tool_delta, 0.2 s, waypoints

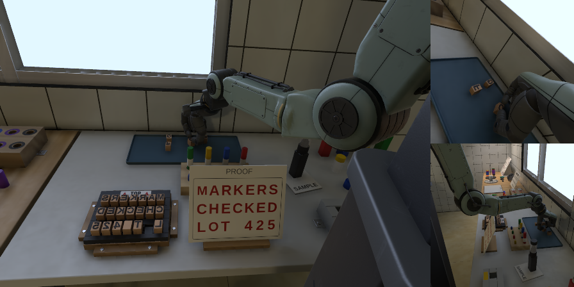R -39 450 718, 1 100 0, -51 0 86, 6, tips 22 38 129, 24 73 131, 8 53 85, -13 49 75. Base. Camera 470, 4 54 84, 100 -8 0

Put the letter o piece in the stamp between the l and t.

R500500498500500500494t500507497i501493497m500500493r500501495 B500500500
